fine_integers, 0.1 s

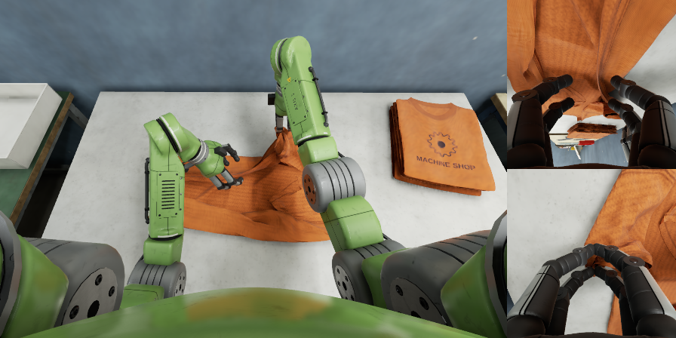R 569 -100 101, 0 -5 -100, -100 -2 1, 0, tips 18 -1 147, 18 8 148, -18 11 149, -18 -3 148. L 402 62 101, 12 -46 -88, 98 18 5, 50, tips 19 33 147, 18 -33 146, -18 -33 147, -18 33 147. Base. Head 0 63. Camera 96 0 718, 45 0 -89, 0 -100 0
56945,-9996,10127,22163,-21668,544,0,1840,-101,14659,1842,767,14801,-1842,1061,14873,-1842,-328,14751,40213,6154,10119,17488,20714,-3854,4952,1865,3264,14670,1842,-3288,14649,-1843,-3295,14693,-1842,3297,14689,0,0,0,-7,11007

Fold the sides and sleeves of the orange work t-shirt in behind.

58380,-9800,8166,22200,-21662,462,0,1859,3084,12278,1842,-3831,11031,-1842,-3776,11033,-1842,4216,10832,40199,6161,10121,17486,20712,-3863,4966,1865,3276,14669,1842,-3256,14651,-1842,-3330,14698,-1842,3324,14689,3,4,-1,-7,10999
